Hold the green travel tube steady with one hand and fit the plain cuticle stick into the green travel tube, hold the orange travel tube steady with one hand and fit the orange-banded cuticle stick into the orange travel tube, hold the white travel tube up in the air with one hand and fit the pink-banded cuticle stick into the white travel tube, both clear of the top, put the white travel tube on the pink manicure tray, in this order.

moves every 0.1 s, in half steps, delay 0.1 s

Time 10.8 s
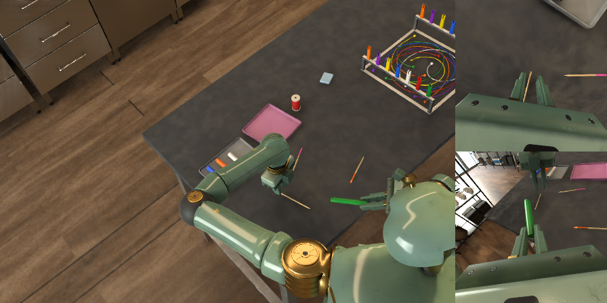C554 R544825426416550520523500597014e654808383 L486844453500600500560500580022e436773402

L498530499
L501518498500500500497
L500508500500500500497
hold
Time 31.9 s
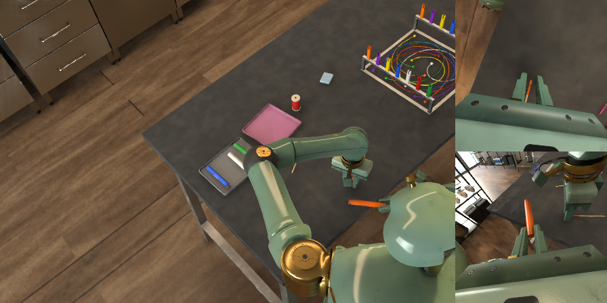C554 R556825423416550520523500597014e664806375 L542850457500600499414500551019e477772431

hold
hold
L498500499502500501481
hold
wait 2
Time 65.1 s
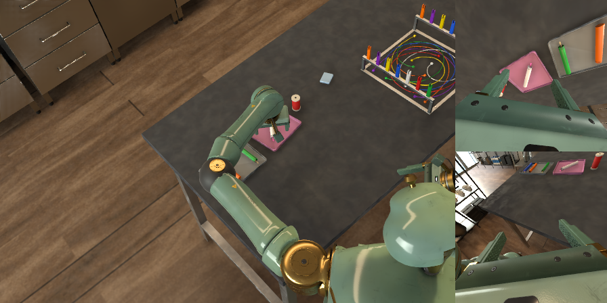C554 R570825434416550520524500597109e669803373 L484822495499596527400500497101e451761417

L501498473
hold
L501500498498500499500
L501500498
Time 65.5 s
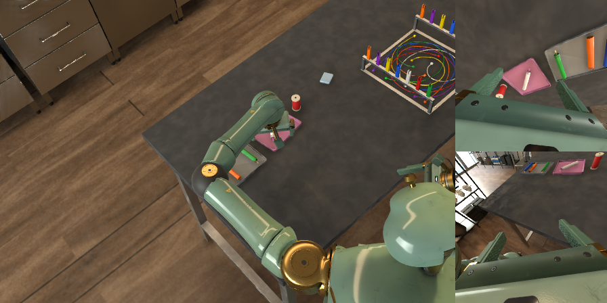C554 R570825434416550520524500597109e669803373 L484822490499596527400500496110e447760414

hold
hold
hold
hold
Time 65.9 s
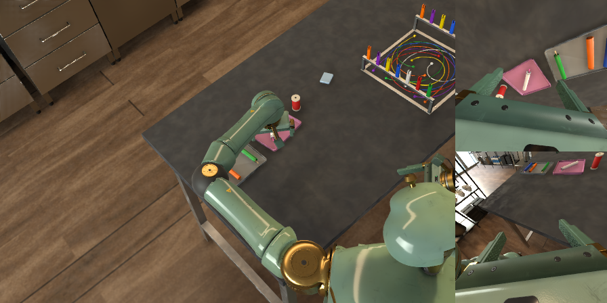C554 R570825434416550520524500597109e669803373 L484822490499597526400500497110e447760414

hold
hold
hold
hold
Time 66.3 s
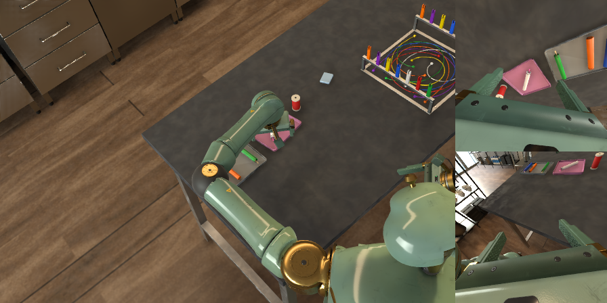C554 R570825434416550520524500597109e669803373 L484822490499597526400500497110e447760414

done
